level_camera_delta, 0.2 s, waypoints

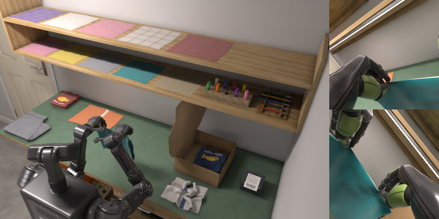R -223 1057 1229, 25 85 45, 4 -48 88, 0, tips 17 47 121, 22 58 125, 4 57 124, -13 54 121, -28 56 109. L -359 1053 1297, 26 85 46, -5 49 -87, 0, tips 15 -43 122, 22 -56 126, 3 -54 125, -12 -50 122, -27 -52 110. Base. Camera 1384, 0 58 82, 100 0 0

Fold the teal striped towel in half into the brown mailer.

R500500500t500511495i499490496m500499499r500500500 L500500500t502486494i498512495m501503499r500500500l500500500 B500500500
